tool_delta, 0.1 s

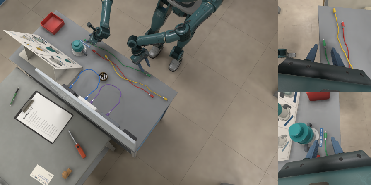R -313 1500 850, -57 78 26, 41 0 91, 43. L 67 1500 639, 40 78 -48, -77 0 -64, 45. Base. Camera 2431, 2 95 30, 100 -2 0

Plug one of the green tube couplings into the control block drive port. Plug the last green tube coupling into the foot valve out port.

R501501527500500500484 L500500527500500500486 B500500500
